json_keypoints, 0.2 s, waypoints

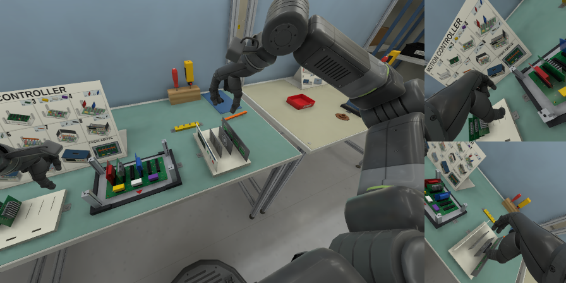R 442 -219 272, 0 0 -100, 94 34 0, 46, tips 15 16 124, 24 77 125, 6 78 125, -10 40 66, -21 40 60. L 490 283 121, 0 12 -99, -100 -1 0, 32, tips 15 -14 124, 15 -79 125, 6 -44 74, -10 -40 66, -21 -39 59. Base. Camera 98 -32 505, 65 -29 -70, -38 -92 2
{"right": {"points": [441.8, -219.3, 391.9, 411.2, -230.4, 271.8, 473.1, -207.7, 272.0], "thumb": [14.7, 16.4, 124.2], "index": [23.6, 77.1, 125.4], "middle": [6.2, 77.6, 125.3], "ring": [-9.8, 40.1, 66.2], "little": [-21.0, 39.5, 59.6]}, "left": {"points": [490.2, 267.8, 239.7, 463.5, 282.5, 120.7, 515.8, 283.0, 120.6], "thumb": [14.9, -14.2, 124.1], "index": [15.3, -78.9, 125.5], "middle": [5.7, -44.0, 74.3], "ring": [-9.7, -40.3, 66.3], "little": [-21.4, -38.7, 59.4]}, "base": [0.0, 0.0, 0.000]}

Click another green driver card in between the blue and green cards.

{"right": {"points": [441.7, -219.4, 390.7, 411.1, -230.6, 270.6, 472.8, -208.1, 270.8], "thumb": [14.7, 16.7, 124.2], "index": [23.6, 77.0, 125.4], "middle": [6.1, 77.8, 125.3], "ring": [-9.9, 40.1, 65.7], "little": [-20.8, 39.5, 59.8]}, "left": {"points": [484.8, 331.3, 226.6, 458.1, 347.0, 107.7, 510.7, 347.5, 107.6], "thumb": [15.0, -13.9, 124.1], "index": [15.3, -78.2, 125.5], "middle": [5.7, -44.0, 74.5], "ring": [-9.7, -40.5, 66.3], "little": [-21.2, -38.6, 59.3]}, "base": [0.0, 0.1, 0.000]}
